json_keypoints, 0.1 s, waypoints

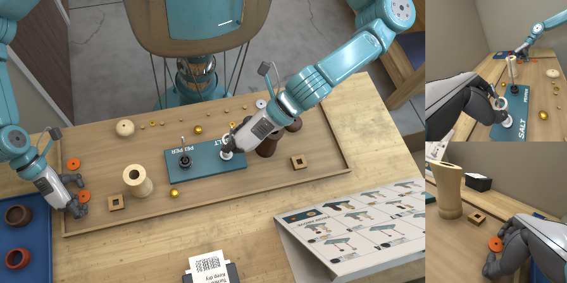R 467 -393 9, -3 40 -91, 100 9 1, 27, tips 16 18 107, 16 76 108, 6 44 74. L 450 -15 137, -31 -29 -91, -69 73 0, 17, tips 15 -25 124, 15 -69 125, 7 -44 63. Base. Camera 735 -155 819, -39 13 -91, 24 97 4
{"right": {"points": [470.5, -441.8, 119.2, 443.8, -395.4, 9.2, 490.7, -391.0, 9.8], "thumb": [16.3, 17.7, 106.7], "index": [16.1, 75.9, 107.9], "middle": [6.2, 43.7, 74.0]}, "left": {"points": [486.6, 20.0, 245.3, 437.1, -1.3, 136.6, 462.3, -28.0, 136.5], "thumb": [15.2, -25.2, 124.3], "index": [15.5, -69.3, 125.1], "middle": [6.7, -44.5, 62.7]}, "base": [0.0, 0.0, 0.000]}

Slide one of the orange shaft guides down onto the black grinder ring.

{"right": {"points": [470.3, -441.2, 118.2, 444.9, -395.0, 8.0, 491.3, -390.6, 9.0], "thumb": [15.7, 18.1, 106.6], "index": [15.7, 75.6, 108.0], "middle": [6.2, 43.8, 74.0]}, "left": {"points": [486.4, 20.4, 217.0, 442.1, -6.8, 108.3, 457.2, -22.9, 108.4], "thumb": [16.1, -31.5, 122.8], "index": [16.1, -62.9, 123.4], "middle": [6.7, -44.6, 62.7]}, "base": [0.2, 0.3, 0.000]}
